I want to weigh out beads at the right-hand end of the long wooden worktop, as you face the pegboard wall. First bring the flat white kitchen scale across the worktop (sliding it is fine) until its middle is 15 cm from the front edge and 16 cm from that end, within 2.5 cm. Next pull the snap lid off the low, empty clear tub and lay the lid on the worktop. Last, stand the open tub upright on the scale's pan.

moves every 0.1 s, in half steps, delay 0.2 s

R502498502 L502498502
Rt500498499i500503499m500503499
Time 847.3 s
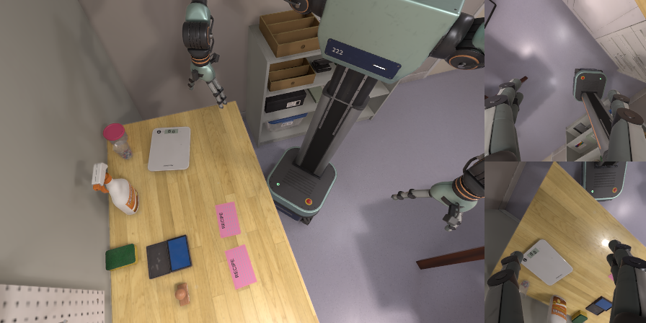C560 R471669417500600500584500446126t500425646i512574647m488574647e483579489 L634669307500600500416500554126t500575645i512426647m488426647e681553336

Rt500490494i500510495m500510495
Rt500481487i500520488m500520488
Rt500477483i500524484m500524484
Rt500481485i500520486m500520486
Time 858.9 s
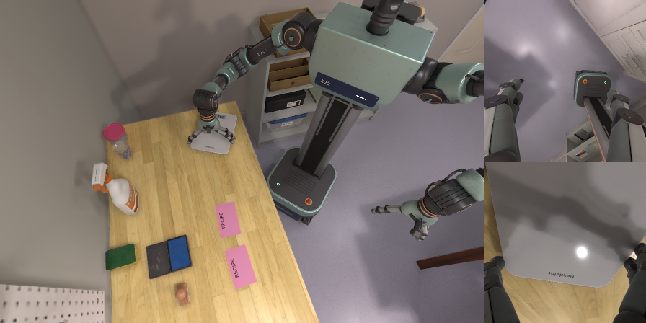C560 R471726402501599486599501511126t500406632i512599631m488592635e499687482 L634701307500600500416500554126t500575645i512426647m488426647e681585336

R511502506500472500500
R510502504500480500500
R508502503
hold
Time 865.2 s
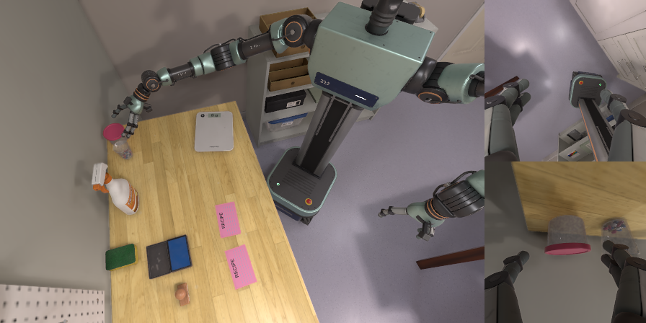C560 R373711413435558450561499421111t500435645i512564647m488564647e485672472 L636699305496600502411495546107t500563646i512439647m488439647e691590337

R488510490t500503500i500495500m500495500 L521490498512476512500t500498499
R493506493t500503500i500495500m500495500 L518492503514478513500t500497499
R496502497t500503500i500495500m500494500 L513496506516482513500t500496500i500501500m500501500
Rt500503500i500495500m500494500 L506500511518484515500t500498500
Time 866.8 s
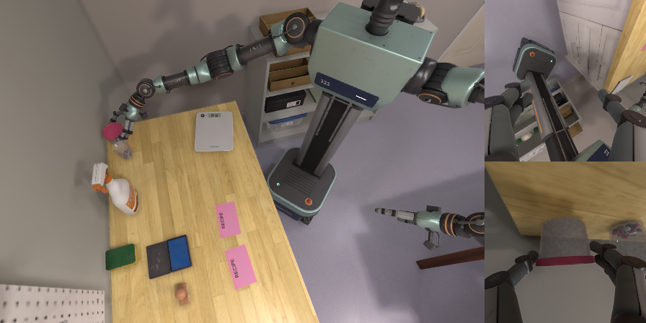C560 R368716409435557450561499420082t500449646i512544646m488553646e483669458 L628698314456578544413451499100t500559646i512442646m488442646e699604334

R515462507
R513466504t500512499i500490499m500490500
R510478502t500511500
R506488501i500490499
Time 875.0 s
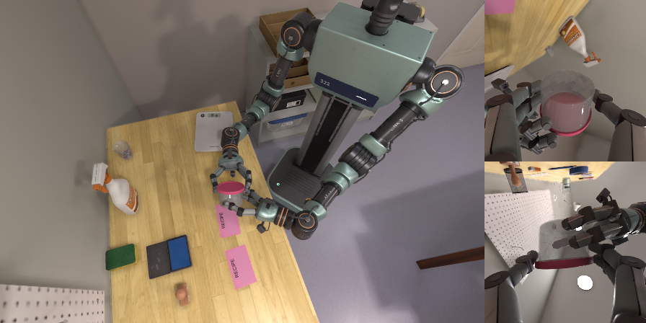C560 R496683329505480402600497506080t500449645i512542647m488551647e535710453 L497686322408504539468435431069t500546645i512461646m488459646e606685358

R502488500536502502500t500492500m500505500
R502490500536502502500t500493500m500502500
R500492502538500503500t500499500 L504498501
R500490502536500502500t500502500
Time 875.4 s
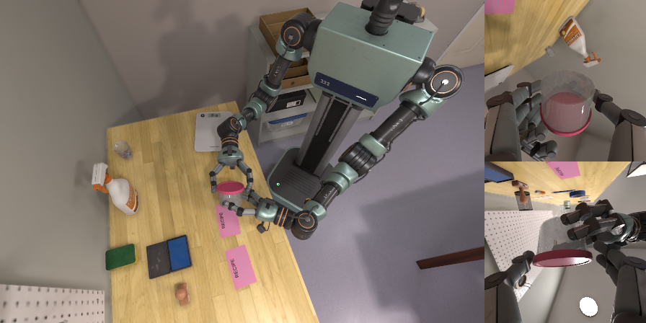C560 R496682329506503400600498506096t500442646i512553647m488557647e531709452 L497687322408504538468435431069t500546645i512461646m488459646e606685358

R500490500536500504500
R502490500536500504500
R504490501538500503500
R504490499536502502500
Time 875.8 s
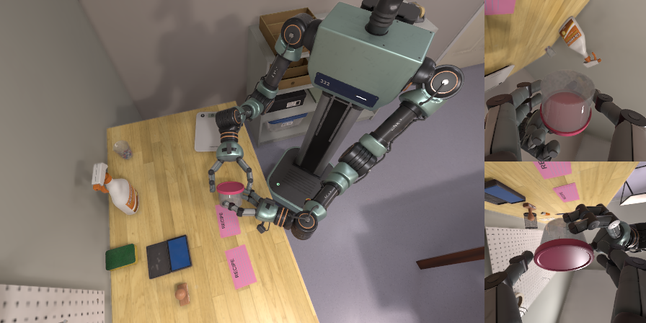C560 R496681329505530405600498505098t500442645i512557647m488557647e526706444 L497687322408504538468435431069t500546645i512461646m488459646e606685358

R502490498538502503500
R502492500536500502500
R504490501532500504500
R504494501528500503500
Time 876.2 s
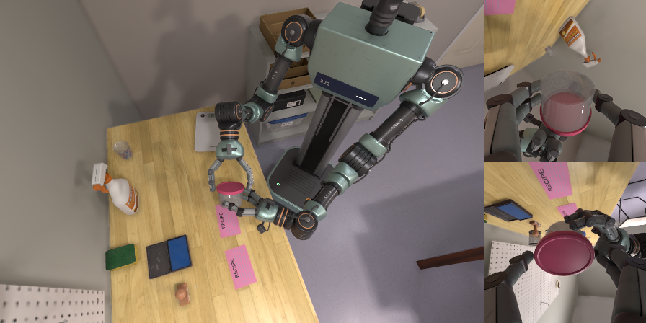C560 R496680329504554416600499504098t500442645i512557647m488557647e524701430 L497687322408504538468435431069t500546645i512461646m488459646e606685358

R504494501520500501500
R502494500514500500500
R502496502
hold
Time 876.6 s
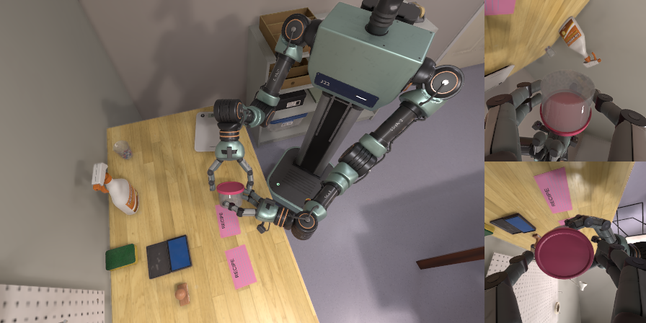C560 R496680329503570429600500504098t500442645i512557647m488557647e525695419 L497687322408504538468435431069t500546645i512461646m488459646e606685358

hold
hold
Rt500504500i500496500m500496500
Rt500505500i500495500m500495500
Rm500495500
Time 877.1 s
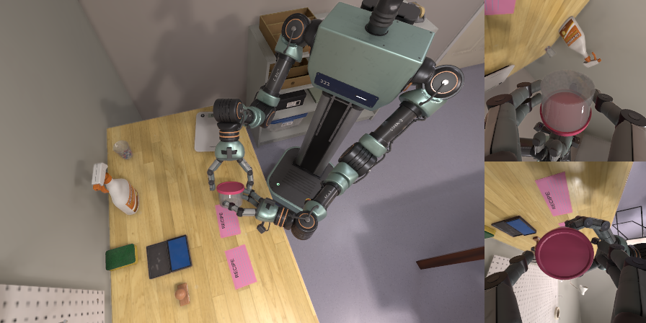C560 R496679330503572431600500504098t500442645i512557647m488557647e525694417 L497687322408504538468435431069t500546645i512461646m488459646e606685358

Rt500503500i500495500m500495500
Rt500497500i500495500m500495500
Rt500497500i500495500m500495500
Ri500495500m500495500
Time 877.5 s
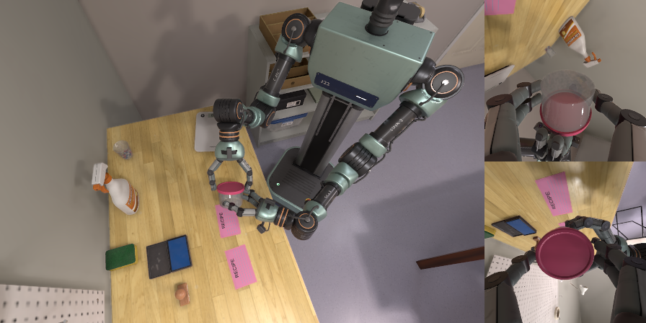C560 R496679330503572431600500504088t500446645i512551647m488551647e525694417 L497687322408504538468435431069t500546645i512461646m488459646e606685358

Ri500495500m500499500
Rt500503500i500499500m500499500
Rt500518500i500490500m500489500
Rt500532497i500479498m500479498
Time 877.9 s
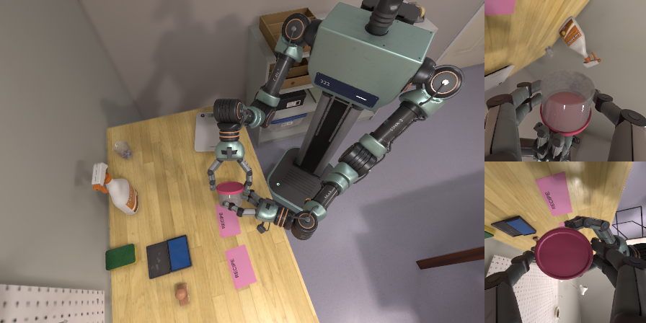C560 R496679330503572431600500504088t500443645i512547647m488548646e525694417 L497687322408504538468435431069t500546645i512461646m488459646e606685358

Rt500540494i500470496m500470496
Rt500538494
R502496502t500539493i500468495m500468495
R501492504
R502488511
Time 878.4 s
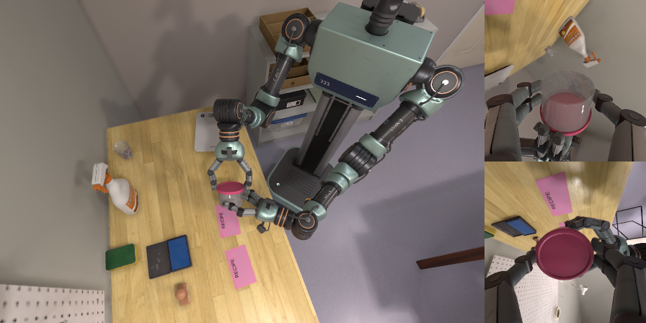C560 R496680330503572431600500503081t500449645i512546647m488547646e525694417 L497687322408504538469435431069t500546645i512461646m488459646e606685358

R502484514
R503478519
R503478519
R501480520
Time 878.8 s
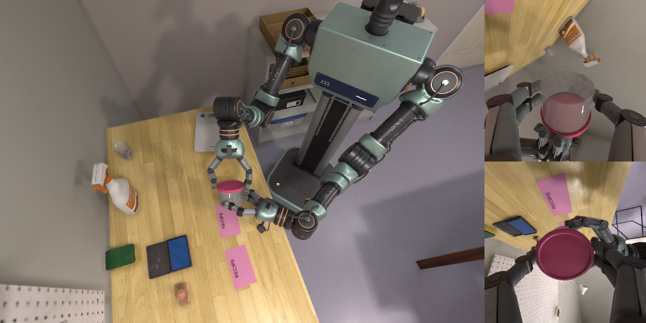C560 R496678331503572431600500503081t500449645i512546647m488547646e523694418 L497687322408504538469435431069t500546645i512461646m488459646e606685358

R501480520
R501482516
R502484514
R502488511
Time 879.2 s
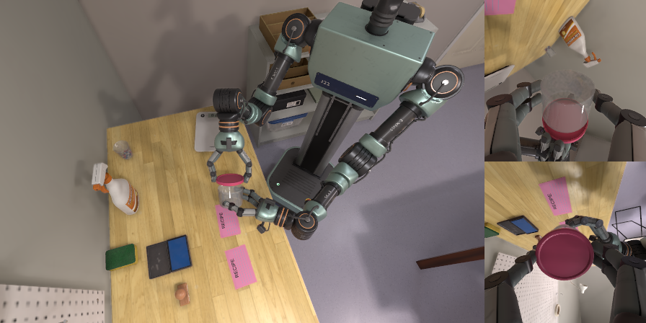C560 R496674335503572431600500503081t500449645i512546647m488547646e520693419 L497687322408504538468435431069t500546645i512461646m488459646e606685358

R503490507
R503494505
hold
hold
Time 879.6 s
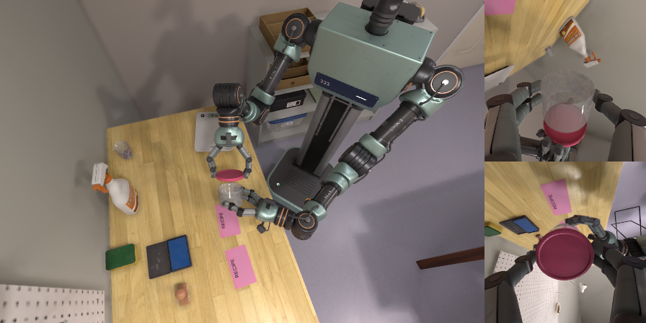C560 R496671337503572431600500504081t500449645i512546647m488547646e519692419 L497687322408504538468435431069t500546645i512461646m488459646e606685358

R495506505504500501500
R484516511506500501500
R470530521510500502500
R457544527514500500500
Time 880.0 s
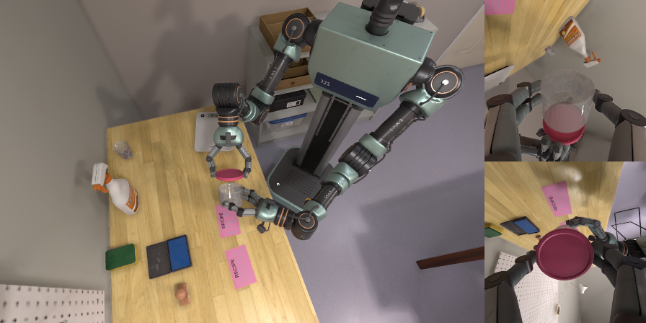C560 R495673338503573432600500504081t500449645i512546647m488547646e518692420 L497687322408504538468435431069t500546645i512461646m488459646e606685358

R445556533520500499500
R437564538522500502500
R434568541524500502500
R436566540524500502500
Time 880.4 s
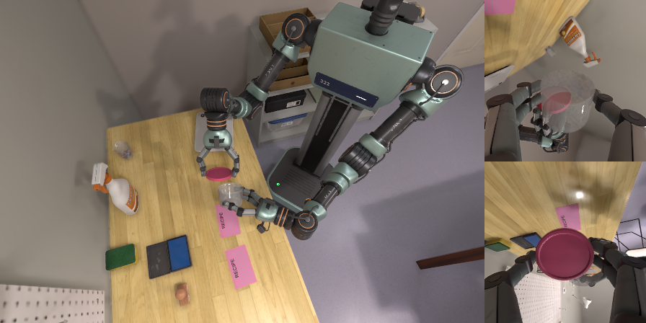C560 R484683344502581441600500504081t500449645i512546647m488547646e512692426 L497687322408504538468435431069t500546645i512461646m488459646e606685358

R434568541524500502500
R434568539522500502500
R436566540522500502500
R437564538524500502500
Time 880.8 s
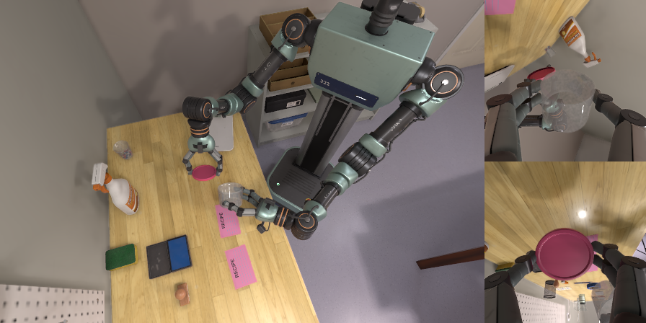C560 R469699353502590456600500504081t500449645i512546647m488547646e505690433 L497687322408504538468435431069t500546645i512461646m488459646e606685358

R441560534526500503500
R446558531526500503500
R457552527522502502500
R470544521516502503500
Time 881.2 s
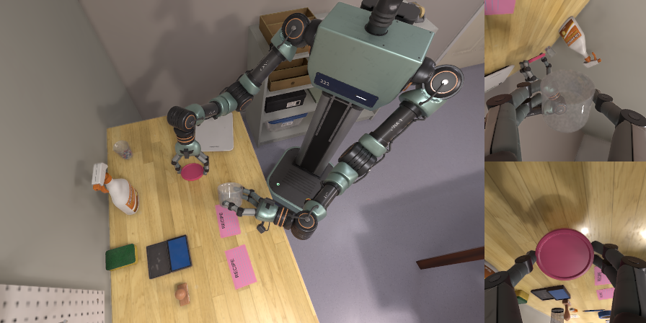C560 R455713361501596473600500504081t500449645i512546647m488547646e502688434 L497687322408504538468435431069t500546645i512461646m488459646e606685358

R481534513510500502500
R493524507506500501500
R499516504
R502510502
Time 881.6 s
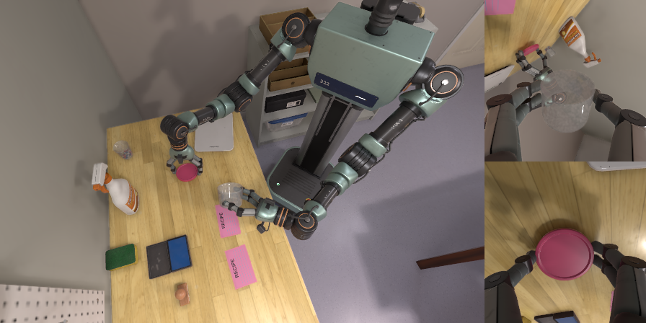C560 R449723365501599483600500504081t500449645i512546647m488547646e501685432 L497687322408504538468435431069t500546645i512461646m488459646e606685358

hold
hold
hold
Rt500520499i500484499m500483499
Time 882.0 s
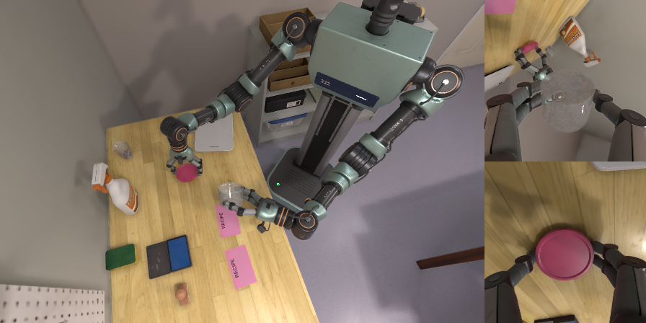C560 R449724365501599484600499504081t500449645i512546647m488547646e501685431 L498686322408504538468435431069t500546645i512461646m488459646e606685358

Rt500499500i500499500m500499500
Rt500498500i500501500m500501500
R504504501t500498500i500503500m500503500
Rt500498500i500504500m500504500
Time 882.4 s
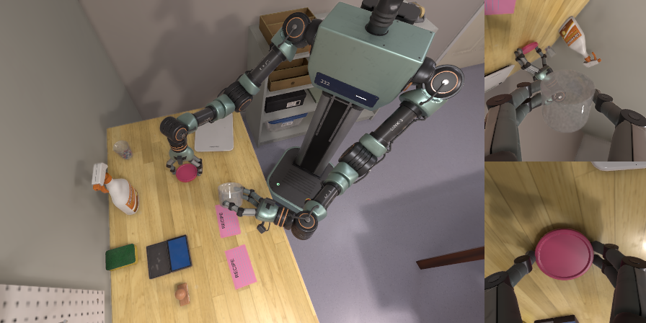C560 R449724365501599484600499504084t500446645i512547646m488548646e501685431 L497687322408504538468435431069t500546645i512461646m488459646e606685358

Rt500495500i500510501m500508500
Rt500492500i500515500m500509500
Rt500495500i500517500
Rt500498500i500515499
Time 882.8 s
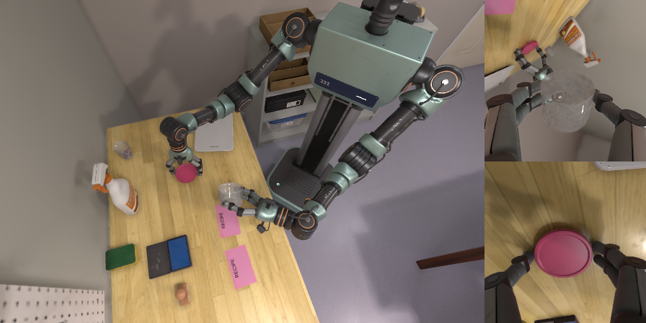C560 R448724365501599484600499504092t500442645i512549646m488554647e501685431 L497687322408504538468435431069t500546645i512461646m488459646e606685358

Rt500501500i500510499
hold
hold
R506496501i500501500
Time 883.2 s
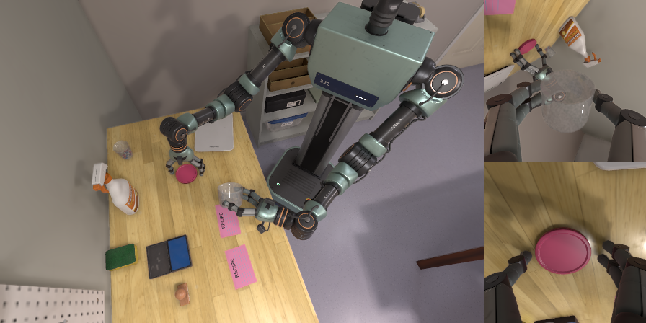C560 R448724365501599484600499504105t500439645i512565646m488559647e501685431 L497687322408504538468435431069t500546645i512461646m488459646e606685358

R508486501496500501500i500499500
R513470498489500502500i500496501
R519452493486500502500i500494501
R533440485482500499500i500494501
R547432478480500499500
